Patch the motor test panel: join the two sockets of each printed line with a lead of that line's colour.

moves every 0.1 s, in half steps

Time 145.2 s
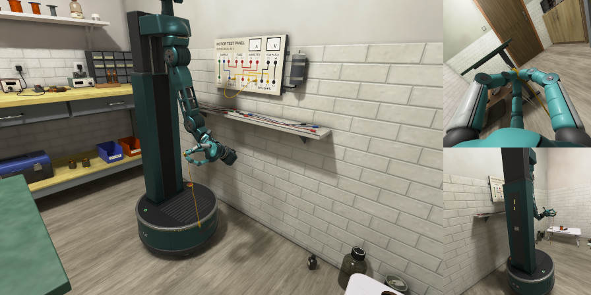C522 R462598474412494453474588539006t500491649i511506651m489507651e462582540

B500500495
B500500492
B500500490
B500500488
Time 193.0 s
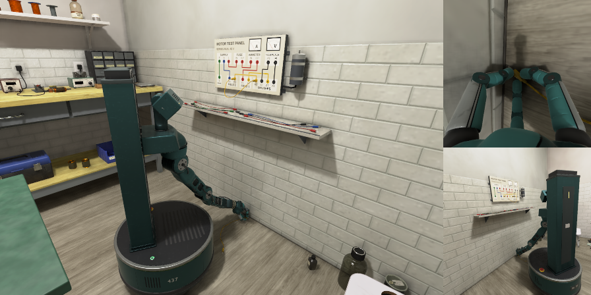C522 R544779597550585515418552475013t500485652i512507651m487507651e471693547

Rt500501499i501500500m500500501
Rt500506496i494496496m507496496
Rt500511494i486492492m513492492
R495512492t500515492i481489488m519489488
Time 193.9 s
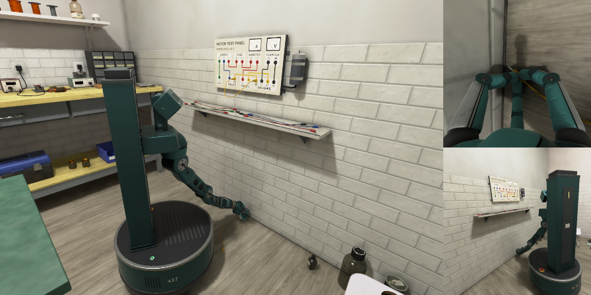C522 R544779597550585515419552475004t500494647i511506650m490506650e472692548

Rt500493504i495499498m504499498
Rt500496503i495499498m505499498
Rt500500501i496499499m504499499
Rt500503498i496498498m504498498
Rt500504498i495497498m505497498
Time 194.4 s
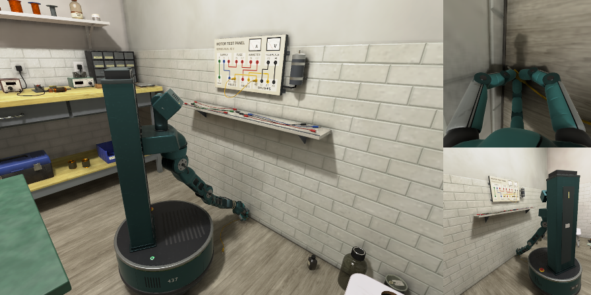C522 R544779597550585515418552475008t500488651i511506650m489506650e472692548

R494502494i493496497m507496497e492502490
R493490493t500504498i492496496e492490490
R494472494t500505497i491495495m509495495e492474490
R498450499t500503498e488472482
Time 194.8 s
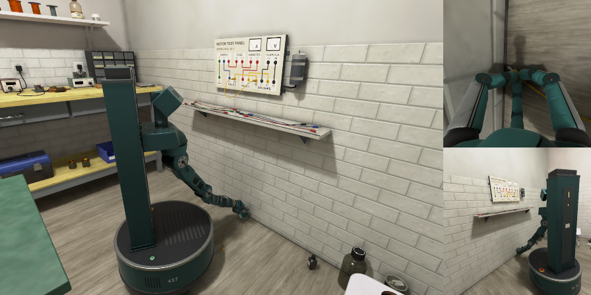C522 R543777596549586515418551475005t500492648i511506650m489506650e471689547

R500444500i491495495e484474477
R500452500t500501500e492468487
R501460498e498462496
R501460498e500460500
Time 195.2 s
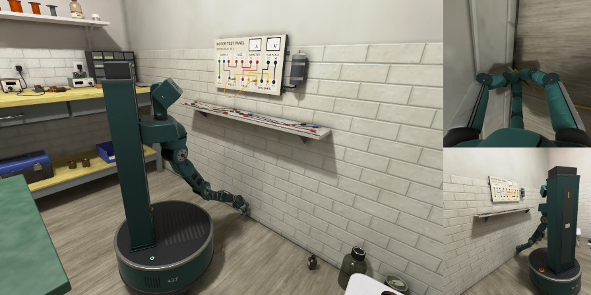C522 R543766596549586515418551475004t500494648i511506650m489506650e469683544

R500458500e500460500
R500458500e500458500
R500458500e500458500
R500460500e503456502
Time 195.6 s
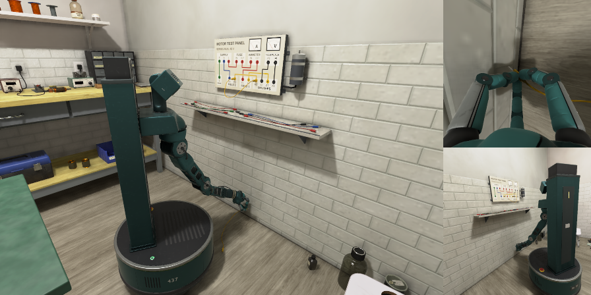C522 R543756596549586515418551475004t500494648i511506650m489506650e469674544

R500470500e514444519
R500484500e520450525
Re510476514
hold
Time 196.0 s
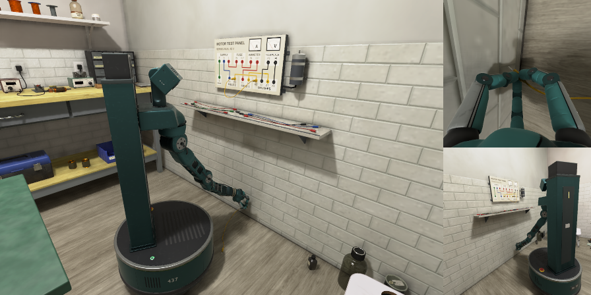C522 R543753596549586515418551475004t500494648i511506650m489506650e472665547

hold
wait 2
R500498500e500498500
R500492500e500492500
R500484500e500486500
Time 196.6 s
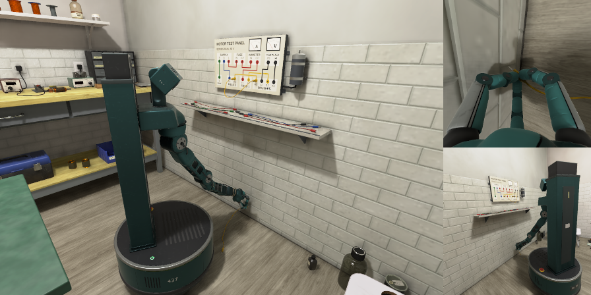C522 R543752596549586515418551475004t500494648i511506650m489506650e472665547

R500478500e500478500
R498472499e500472500
R500464500e500464500
R500458500e496464495
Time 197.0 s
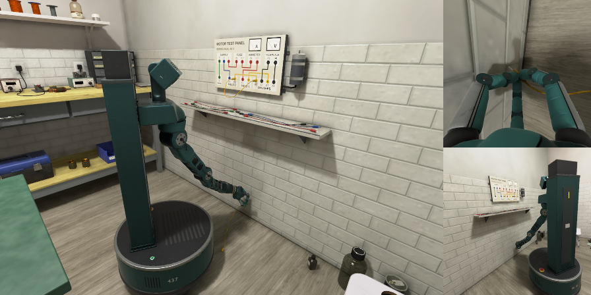C522 R543746596549586515418551475004t500494648i511506650m489506650e471659547

R500454500e490470486
R498448499e482478476
R498450499e487472484
R500454500e494462494
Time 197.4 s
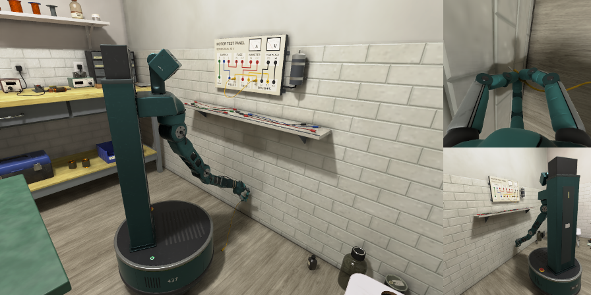C522 R543736596549586515418551475004t500494648i511506650m489506650e469653544

R500458500e500458500
R500460500e502456501
R500460500t500498501i494497497m506497497e500458500
R500460500t500495502i497498499m503498499e502458501
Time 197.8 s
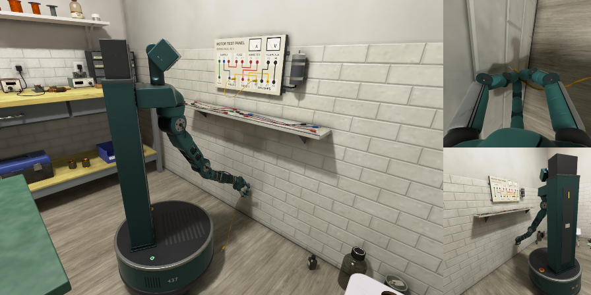C522 R543727596549586515418551475004t500494648i511506650m489506650e469644544

R500458500e500458500
R500456500e499460497
R500458500i497498498m503498498e500460500
R500460500e502458501
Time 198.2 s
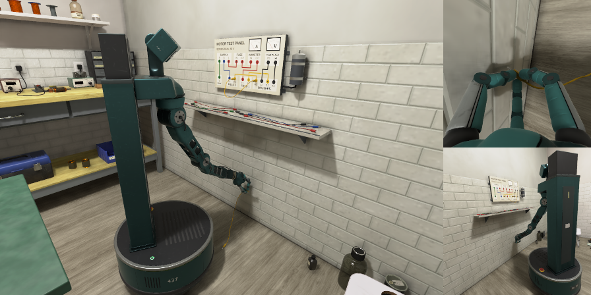C522 R543718596549586515418551475008t500489650i512507651m488507651e469635544

R500460500e503456502
R500456500e500458500
R500456500e500456500
R500456500e499458497
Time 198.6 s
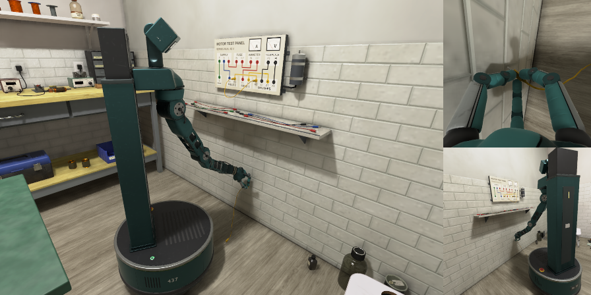C522 R543709596549586515418551475008t500489650i512507651m488507651e469626544

R500458500e500458500
R500460500e500458500
R500460500e500458500
R500460500e502458501
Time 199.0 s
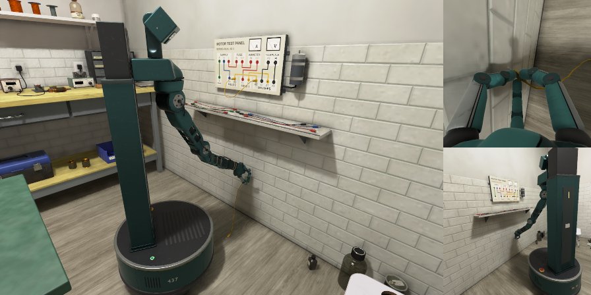C522 R543701596549586515418551475008t500489650i512507651m488507651e469617544

R500460500e502456501
R500456500e499460497
R500458500e500458500
R500458500e499460497
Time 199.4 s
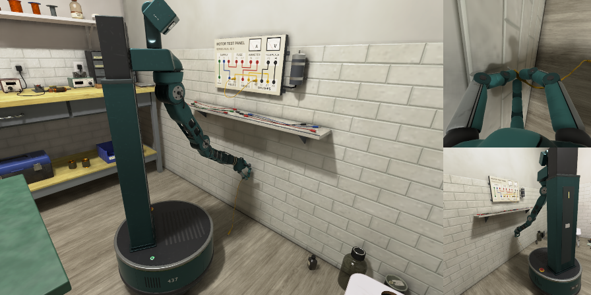C522 R543691596549586515418551475008t500489650i512507651m488507651e469608544

R500458500e500460500
R500458500e500458500
R500458500e500458500
R500458500e501460498
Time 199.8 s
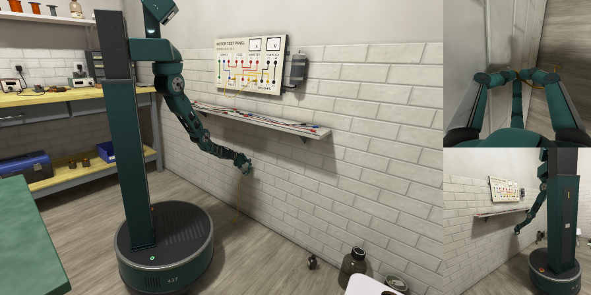C522 R543682596549586515418551475008t500489650i512507651m488507651e469599544

R500460500e500458500
R500460500e502458501
R500460500e500458500
R500458500e500460500
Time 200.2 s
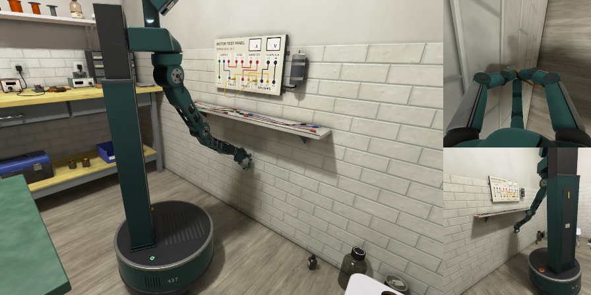C522 R543674596549586515418551475006t500489650i510506650m490506650e469590544

R500460500t500501500i497498499m503498499e502456501
R500460500t500502500i497498499m503498499e500458500
R501460498t500497502i504502503m496502503e502458501
R501462498t500499501i500500501m500500501e503456502
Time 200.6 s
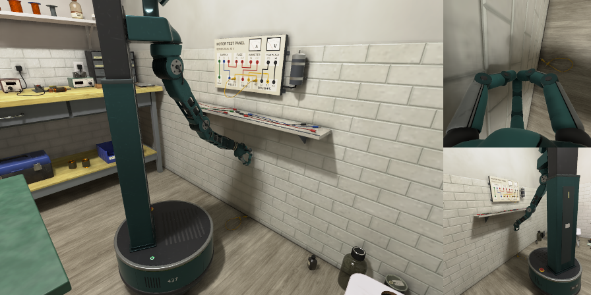C522 R543665596549586515418551475003t500489650i508505650m492505650e469581544

R500464500t500507497i491495495m509495495e507452507
R500470500t500498501i502501501m498501501e516442520
R500506500t500502499i497498498m503498498e527466532
Rt500507496i490494494m510494494e490536486
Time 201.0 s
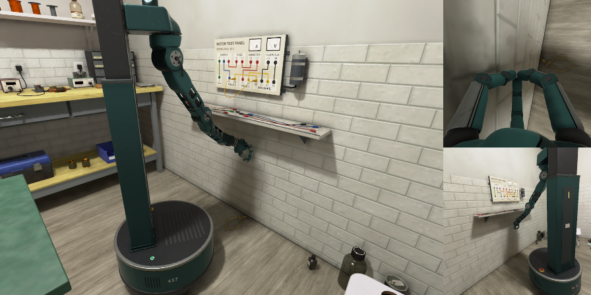C522 R543660596549586515418551475003t500489651i508505650m492505650e472571548

Rt500512494i486492491m514492491
hold
hold
R495496508t500508496i489494493m511494493
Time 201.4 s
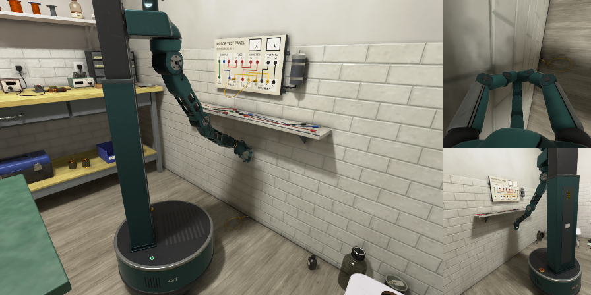C522 R543662596549586515418551475000t500493649i506503649m494503649e469578544

R492490516t500502498i495497496m505497496
R493490514t500493501i505503501m494503501
Rt500487502i512507503m488507503
Rt500489503i512507504
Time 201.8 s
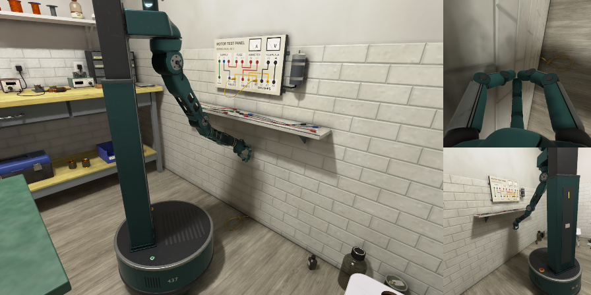C522 R542660599549586515418551475009t500486651i511506650m489506650e468578545

Ri508505503m492504503
Ri503502501
R500504500e498506499
R500510500e498512499
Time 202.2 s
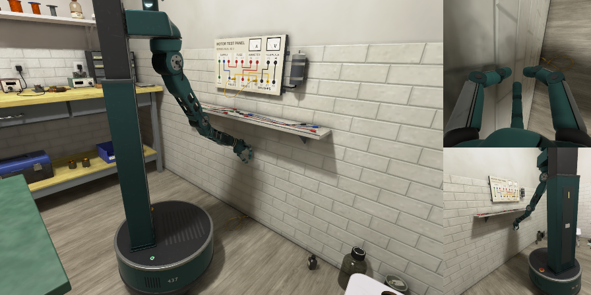C522 R542661599549586515418551475025t500479653i518511652m482511653e468578545

R500518500i499500500m501500500e500518500
R502524501e500524500
R500532500e500532500
R500538500e500538500
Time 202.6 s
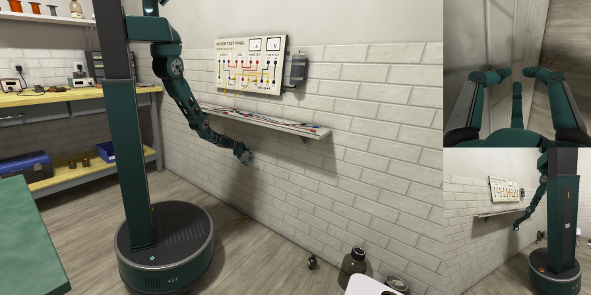C522 R542665599549586515418551475024t500479653i518510652m482510653e468583545

R500544500e504538505
R502550501e512530515
R502550501e513530516
R500546500e506534509
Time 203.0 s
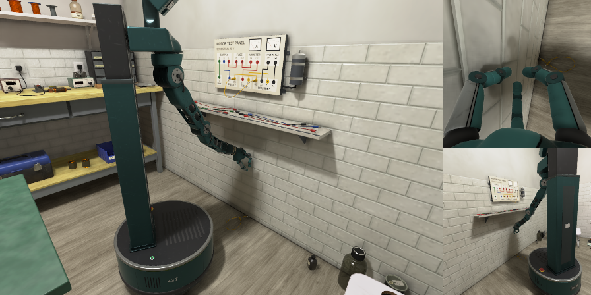C522 R542676599549586515418551475024t500479653i518510652m482510653e470590547

R500542500e503538502
R500540500e500542500
R500542500e500542500
R500544500e502542501
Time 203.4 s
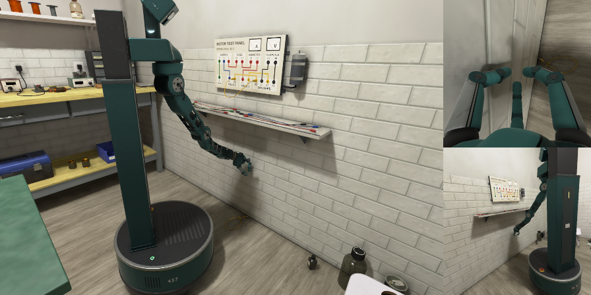C522 R542685599549586515418551475024t500479653i518510652m482510653e470599548

R500544500e502542501
R502544501e504538505
R502540501e498546496
R500542500e499544497
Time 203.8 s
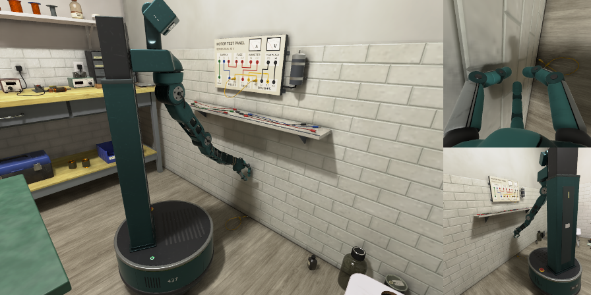C522 R542694599549586515418551475024t500479653i518510652m482510653e471608548

R498542499e498542499
R500540500e498542499
R500540500e498544496
R500544500e504538505
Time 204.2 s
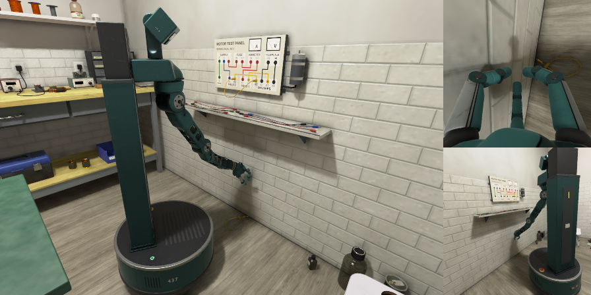C522 R542704599549586515418551475024t500479653i518510652m482510653e470617547

R500542500e502542501
R502540501e499544497
R500542500e502542501
R500542500e500542500
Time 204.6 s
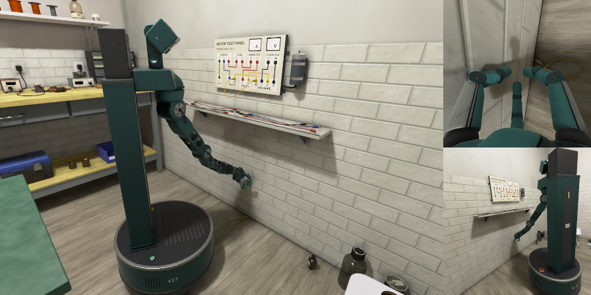C522 R542712599549586515418551475024t500479653i518510652m482510653e471626548

R500544500e502538504
R500542500e498544499
R502540501e498544499
R500544500e500542500
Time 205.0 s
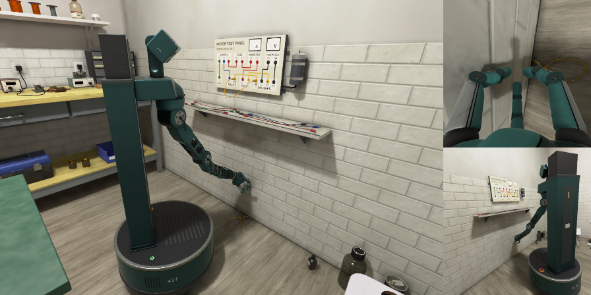C522 R542722599549586515418551475024t500479653i518510652m482510653e471635548

R500542500e498544499
R500542500e498544496
R500542500e502542501
R500542500e498544499
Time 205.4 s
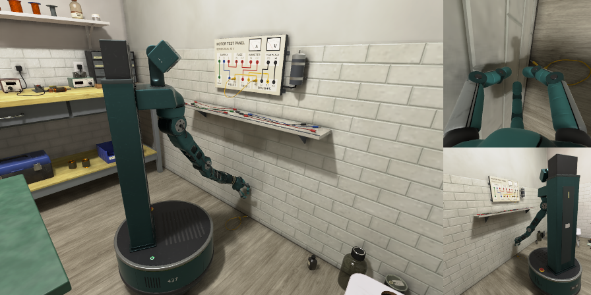C522 R542731599549586515418551475024t500479653i518510652m482510653e471644548

R500542500e502542501
R500542500e500542500
R500540500e498544499
R500542500e498542499
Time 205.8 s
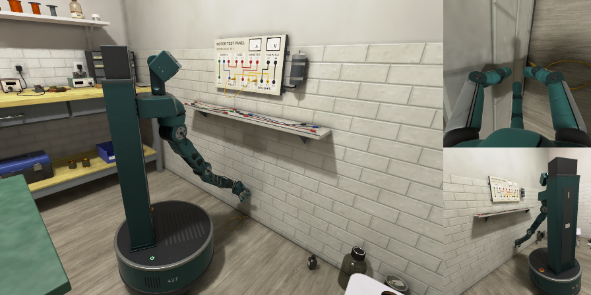C522 R542740599549586515418551475024t500479653i518510652m482510653e470654548

R500542500e498546496
R500538500e490554486
R500530500e484560477
R500522500e488542485
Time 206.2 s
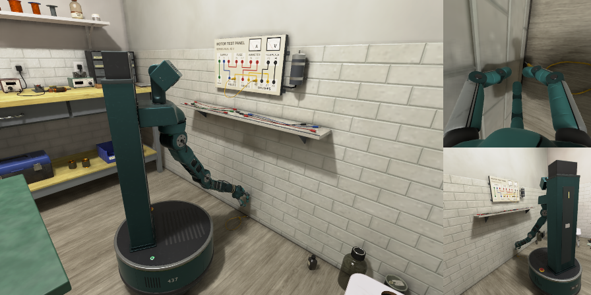C522 R542748599549586515418551475024t500479653i518510652m482510653e469665545

R500516500e498522496
Re500506500
hold
hold
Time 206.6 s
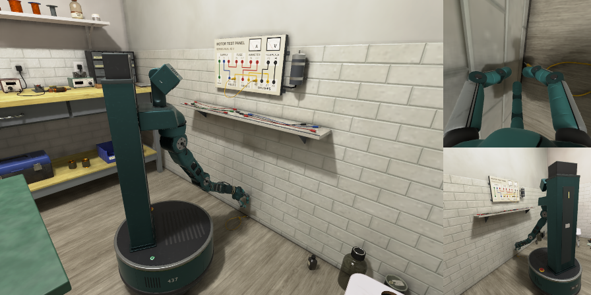C522 R542750599549586515418551475024t500479653i518510652m482510653e468668545

R498502499
hold
hold
R500504500e500504500
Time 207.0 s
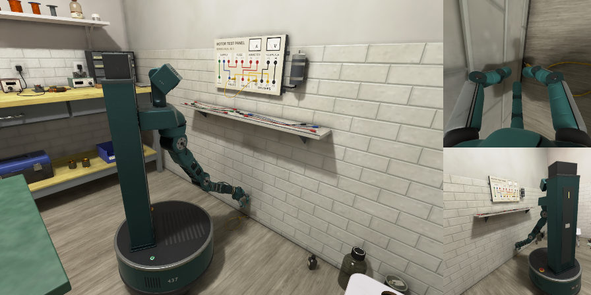C522 R542750598549586515418551475024t500479653i518510652m482510653e468668545

R500516500e500516500
R500534500e502530501
R500548500e506534509
R502556501e518524524
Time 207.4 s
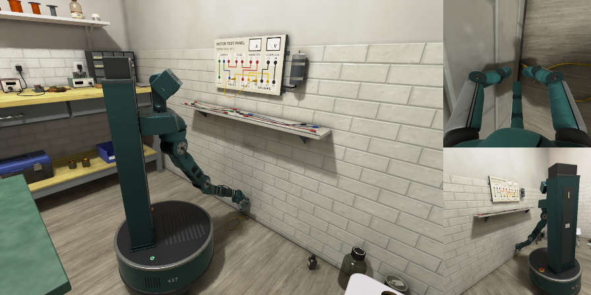C522 R542758598549586515418551475024t500479653i518510652m482510653e469673546

R502550501e512530518
R500542500e502540504
R500542500e500540500
R500542500e500542500
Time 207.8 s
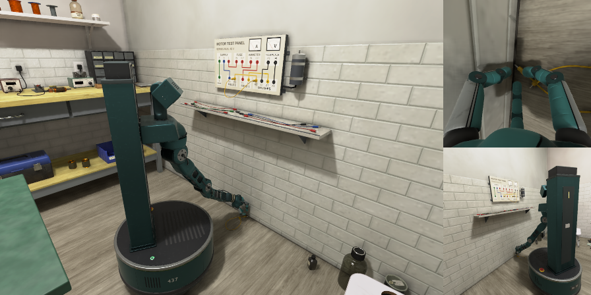C522 R542768599549586515418551475024t500479653i518510652m482510653e471680548

R500534500e488556485
R500518500e482554476
hold
R500500500
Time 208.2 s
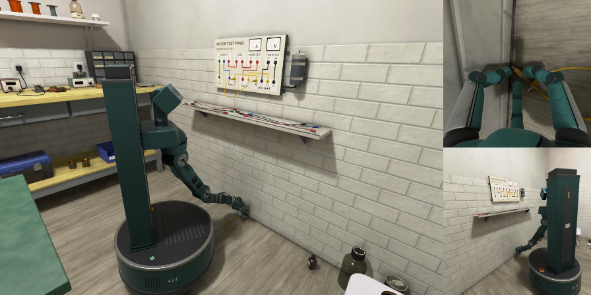C522 R542771599549586515418551475024t500479653i518510652m482510653e468689545

hold
hold
hold
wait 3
R496500499 B501500500
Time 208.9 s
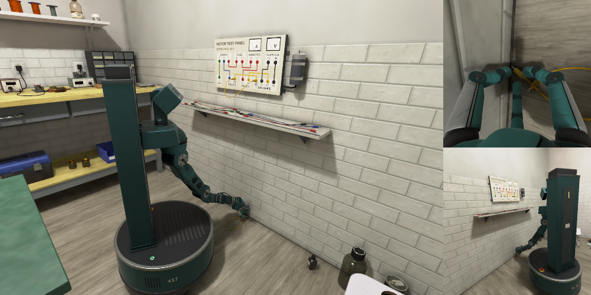C522 R542771599549586515418551475024t500479653i518510652m482510653e468689545

R492500497 B504500500
R489500495 B507500500
R488502497 B507500500
R491502496 B505500500
